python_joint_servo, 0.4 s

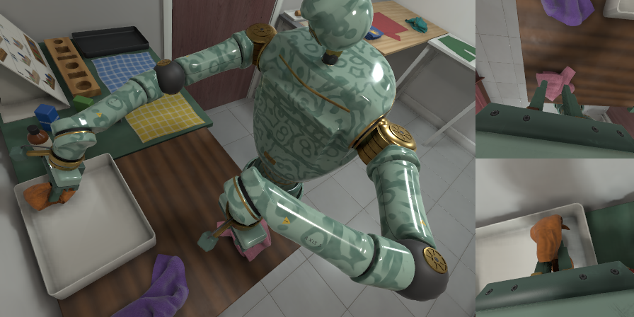R joints 89 12 -70 35 -143 72 6, 783 -207 55, 48 -1 -88, -3 -100 -1, 12. L joints 109 39 -88 101 143 -119 94, 492 168 171, -12 -2 -99, -18 -98 4, 30. Torso joints 228. Base. Camera 714 263 716, -51 -37 -78, -76 62 21
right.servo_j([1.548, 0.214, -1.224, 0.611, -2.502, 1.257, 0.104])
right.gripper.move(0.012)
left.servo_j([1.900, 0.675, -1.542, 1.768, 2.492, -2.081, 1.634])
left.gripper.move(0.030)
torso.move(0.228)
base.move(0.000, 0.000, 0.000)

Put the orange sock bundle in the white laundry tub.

right.servo_j([1.507, 0.155, -1.198, 0.478, -2.486, 1.127, 0.089])
right.gripper.move(0.006)
left.servo_j([1.900, 0.674, -1.542, 1.768, 2.493, -2.081, 1.634])
